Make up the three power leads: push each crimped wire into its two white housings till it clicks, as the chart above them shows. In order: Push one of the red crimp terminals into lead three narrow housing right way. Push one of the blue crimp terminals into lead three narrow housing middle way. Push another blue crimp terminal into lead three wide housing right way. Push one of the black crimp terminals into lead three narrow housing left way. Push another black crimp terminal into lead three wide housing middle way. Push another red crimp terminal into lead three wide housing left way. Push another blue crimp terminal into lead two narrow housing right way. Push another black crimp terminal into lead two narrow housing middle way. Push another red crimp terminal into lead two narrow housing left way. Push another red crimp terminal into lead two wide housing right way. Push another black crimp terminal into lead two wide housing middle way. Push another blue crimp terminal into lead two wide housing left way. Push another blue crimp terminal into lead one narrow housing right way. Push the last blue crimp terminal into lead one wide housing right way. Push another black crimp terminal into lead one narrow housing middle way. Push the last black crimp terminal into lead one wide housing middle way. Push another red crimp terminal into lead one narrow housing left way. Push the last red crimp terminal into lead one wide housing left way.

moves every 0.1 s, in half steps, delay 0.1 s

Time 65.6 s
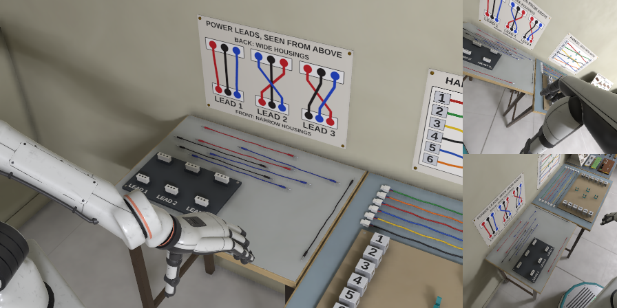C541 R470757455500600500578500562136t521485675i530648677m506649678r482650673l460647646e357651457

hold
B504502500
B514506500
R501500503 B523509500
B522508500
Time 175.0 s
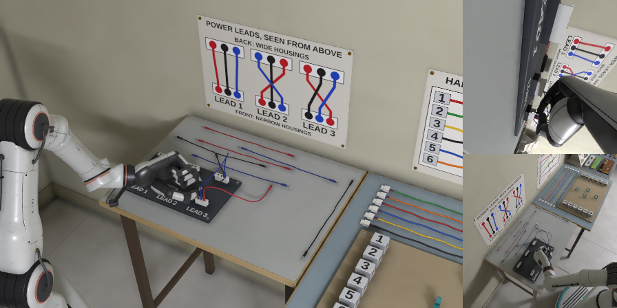C541 R461805562583536457548494587000t517560654i526575657m509563589r485561579l469559572e379693505

hold
hold
hold
R502510489t506511494i502488493
R502508489t500501500i500499500
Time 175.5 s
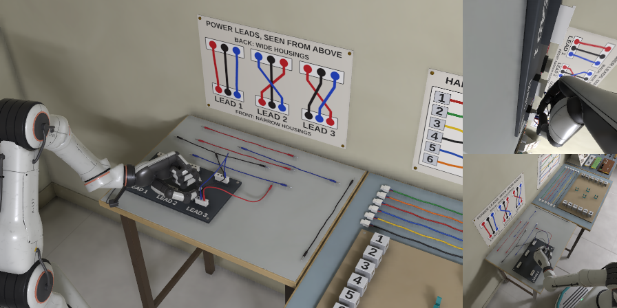C541 R461806562583536457548495587000t516560654i526575657m509563589r485561579l469559572e379693505

R502506489t500499500i500501500
R502504489t501498500i500501500
R502502492t501497500i500502500
R501500494t501497500i500502500
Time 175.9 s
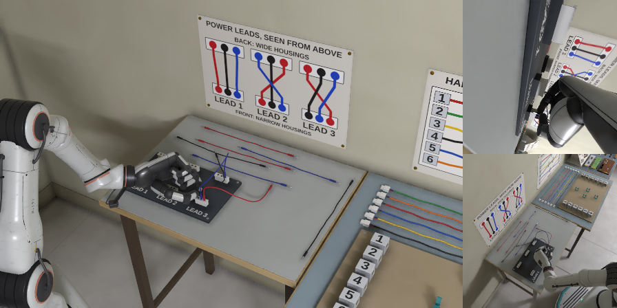C541 R461806562583536457548495588000t515558654i526577657m509563589r485561579l469559572e379693505

R501498494t504491501i499508500m500499506r500498505l501498503
R503496495t506493501i499509500m500499508l501496505
R504490498498500503500t506495500i499506499m499500508r500498509l501498507
R503486499495500504500t504499500i500501500m499500509r500499507l501499505
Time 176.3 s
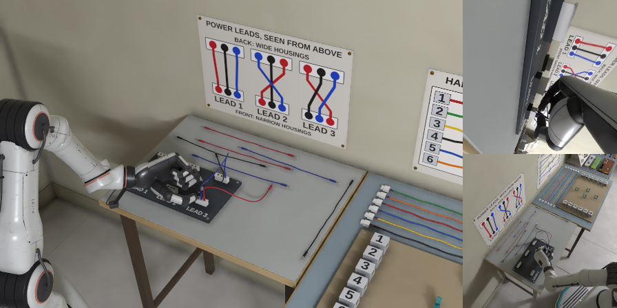C541 R462806561583535456548495587001t519550655i525584657m509562595r485559583l469557575e379693504

R501484498495502504500t503500500i500498500m500499507r500500505
R502486497496502507500m500499505r500500503l501500502
R503490499m500500503r500500503l500500502
Rl500500503
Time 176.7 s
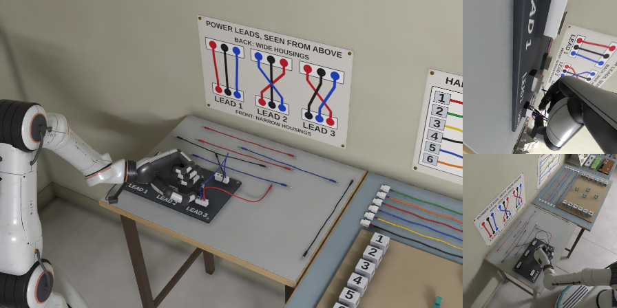C541 R462803561581537454549501587002t524549655i525585657m509561603r486558590l470556581e379691501

Rr500499502
R499498497l501500502
hold
hold
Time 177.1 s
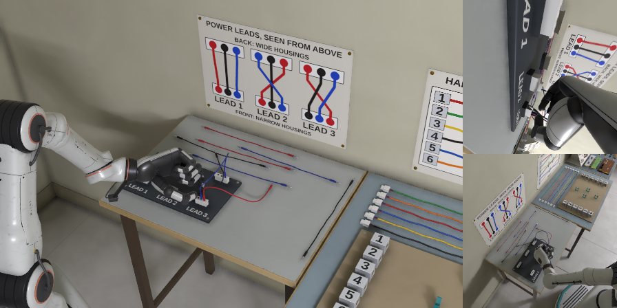C541 R462802561581537454549501587002t524550655i525585657m509561605r486557593l469556584e379691500

hold
R500498500
R498498503
hold
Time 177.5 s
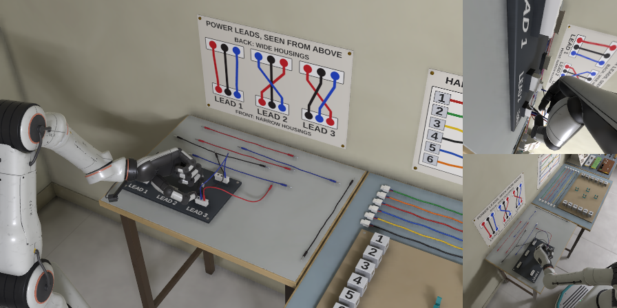C541 R462802561581537454549501587002t524550655i525584657m509561605r486557594l470556584e379691500

hold
hold
Rt500505500i500495500
hold
Ri501495500
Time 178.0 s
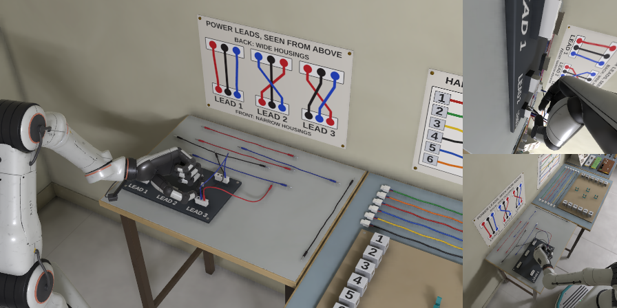C541 R462802562581537454549501587001t524551655i525584657m509561605r486557594l470556584e379691501

Rt500503500i501494500
Rt500503500i501494500
Rt500504500
Rt500504500
